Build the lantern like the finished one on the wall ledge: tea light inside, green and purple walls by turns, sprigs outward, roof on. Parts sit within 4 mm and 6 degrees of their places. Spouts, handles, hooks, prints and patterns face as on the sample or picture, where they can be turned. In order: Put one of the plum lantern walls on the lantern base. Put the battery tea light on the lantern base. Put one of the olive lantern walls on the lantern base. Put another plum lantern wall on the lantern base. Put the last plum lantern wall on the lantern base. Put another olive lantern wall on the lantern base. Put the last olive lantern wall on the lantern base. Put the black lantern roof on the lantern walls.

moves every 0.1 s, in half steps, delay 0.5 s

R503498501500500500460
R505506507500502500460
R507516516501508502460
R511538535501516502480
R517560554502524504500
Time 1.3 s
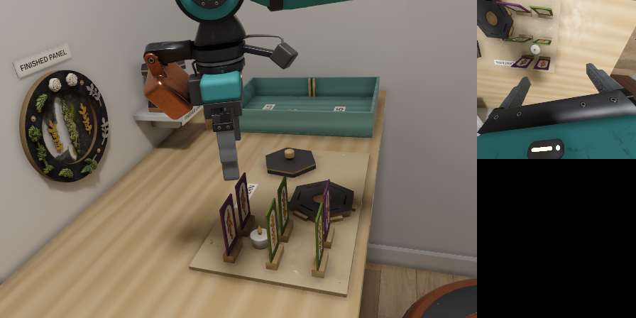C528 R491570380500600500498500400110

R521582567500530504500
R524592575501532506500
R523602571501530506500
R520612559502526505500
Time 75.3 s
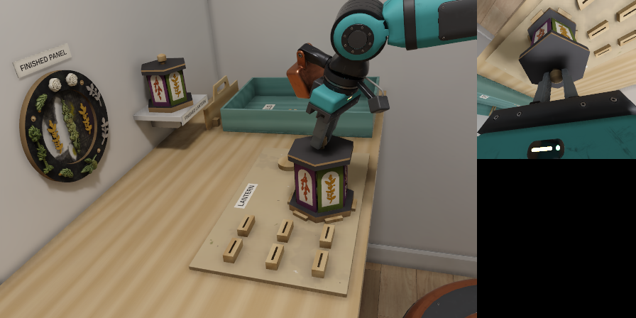C528 R531593430475594523434500425022

R502502499
hold
hold
hold
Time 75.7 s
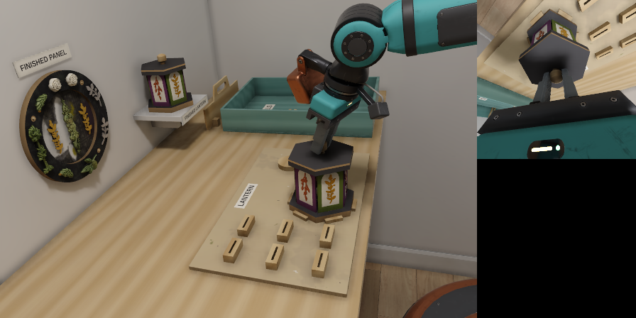C528 R530596430475594523434500425022

hold
R505486498
R507470497
R514444492
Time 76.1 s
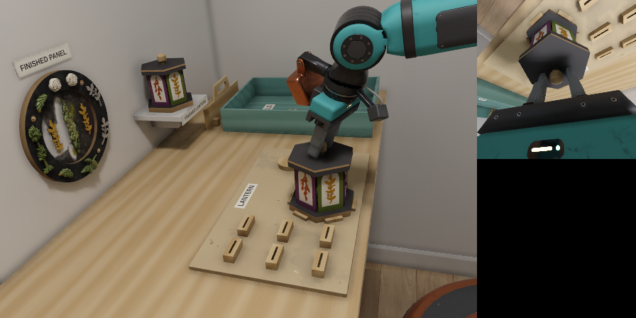C528 R530596430475594523434500425038

R517424488
R520414485
R518416486
R514434487
R511454491
R507472495
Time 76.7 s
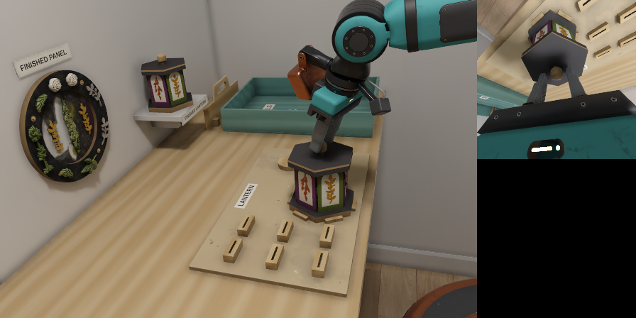C528 R531592430475594523434500425038

R504484498
hold
R502496499
hold
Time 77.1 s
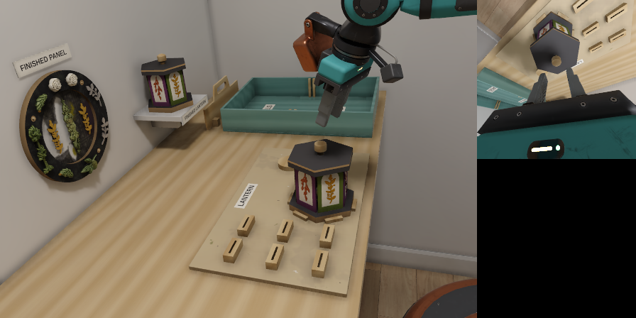C528 R534577427475594523434500425038

hold
hold
hold
hold
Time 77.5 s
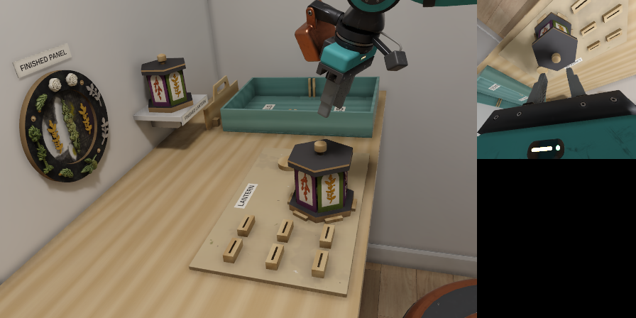C528 R535574426475594523434500425038

hold
hold
hold
hold
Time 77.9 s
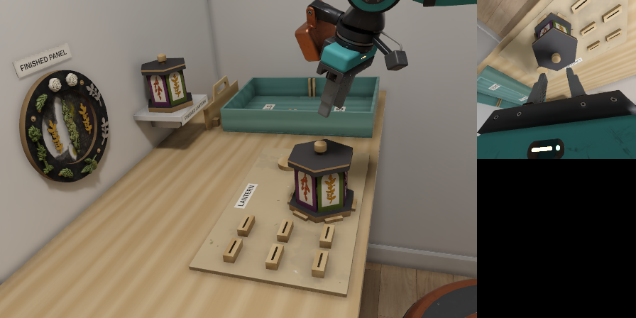C528 R535574426475594523434500425038

hold
hold
hold
hold
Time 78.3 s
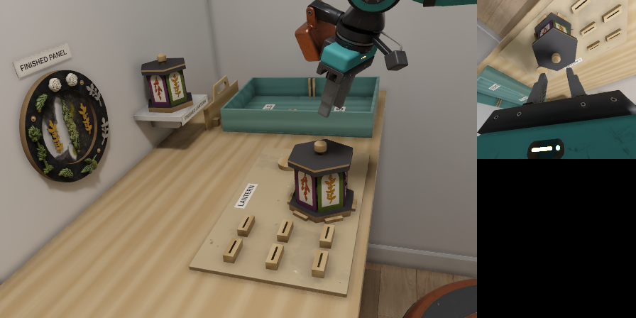C528 R535574426475594523434500425038

done
